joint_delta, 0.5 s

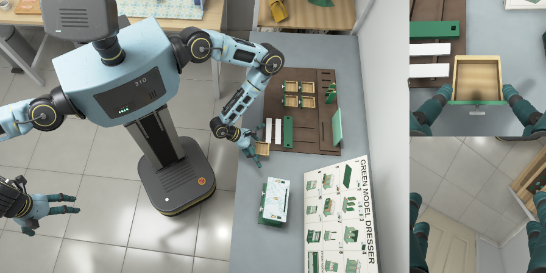R joints 46 102 -26 131 -70 99 125, 315 -355 438, 0 0 -100, 0 100 0, 112, tips 19 -66 131, 19 66 131, -19 66 131, -19 -66 131. L joints 31 62 -98 117 -7 -94 -129, 312 369 86, 46 61 -64, 80 -60 0, 112, tips 19 92 115, 19 -92 115, -19 -35 132, -19 35 132. Torso joints 862. Base. Camera 673 15 1261, -40 13 -91, 46 88 -7

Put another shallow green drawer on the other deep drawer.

R501502499501501499499500 L568292559360571455395500t500499501i500500500m500517498r500483497 B500500500
